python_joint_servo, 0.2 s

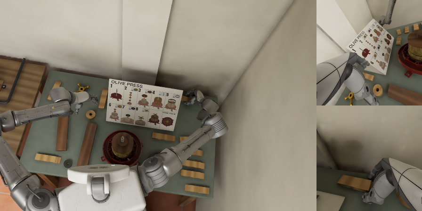R joints 47 80 -111 71 72 26 82, 575 -662 18, 28 53 -80, 86 -50 -3, 31, tips 13 18 134, 16 83 135, 7 47 80, -11 43 72. L joints 85 45 -89 110 84 -35 15, 587 -33 203, -11 -4 -99, -33 94 0, 104, tips 9 10 133, 26 -113 135, 7 -113 135, -11 -44 72. Torso joints 761. Base. Camera -152 -20 1769, 37 -23 -90, -31 -94 11
right.servo_j([0.825, 1.398, -1.931, 1.243, 1.252, 0.450, 1.431])
right.gripper.move(0.031)
right.move_thumb(0.013, 0.018, 0.134)
right.move_index(0.016, 0.083, 0.135)
right.move_middle(0.007, 0.047, 0.080)
right.move_ring(-0.011, 0.043, 0.072)
left.servo_j([1.475, 0.779, -1.554, 1.919, 1.466, -0.619, 0.270])
left.gripper.move(0.104)
left.move_thumb(0.009, 0.010, 0.133)
left.move_index(0.026, -0.113, 0.135)
left.move_middle(0.007, -0.113, 0.135)
left.move_ring(-0.011, -0.044, 0.072)
torso.move(0.761)
base.move(0.000, 0.000, 0.000)

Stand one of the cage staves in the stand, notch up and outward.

right.servo_j([0.827, 1.394, -1.945, 1.229, 1.232, 0.466, 1.454])
right.move_middle(0.007, 0.048, 0.080)
right.move_ring(-0.011, 0.043, 0.071)
left.move_index(0.025, -0.112, 0.135)
left.move_middle(0.007, -0.114, 0.135)
left.move_ring(-0.011, -0.044, 0.071)
